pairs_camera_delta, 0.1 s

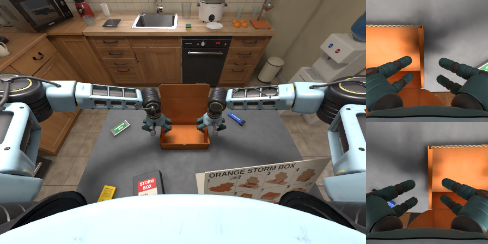R 137 36 633, 4 53 85, -100 2 4, 43, tips 19 -27 111, 19 33 116, -19 34 117, -19 -26 111. L -126 39 632, -4 54 84, -100 -1 -3, 44, tips 19 27 111, 19 -34 117, -19 -34 118, -19 26 111. Base. Head 0 57. Camera 663, 0 -54 -84

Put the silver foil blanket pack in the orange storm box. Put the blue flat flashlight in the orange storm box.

R: position x=-1 y=-2 z=-9 rotation rx=-0.6 ry=-2.0 rz=+1.2 grip=-5 thumb thumb_x=+0 thumb_y=-1 thumb_z=+0 index index_x=+0 index_y=-5 index_z=-4 middle middle_x=+0 middle_y=-7 middle_z=-6 ring ring_x=+0 ring_y=-1 ring_z=+0 | L: position x=+0 y=-3 z=-9 rotation rx=-0.3 ry=+1.7 rz=-1.2 grip=-6 thumb thumb_x=+0 thumb_y=+1 thumb_z=+1 index index_x=+0 index_y=+7 index_z=-6 middle middle_x=+0 middle_y=+6 middle_z=-6 ring ring_x=+0 ring_y=+1 ring_z=+0 | base forward=+0 left=+0 turn_left=+0.0
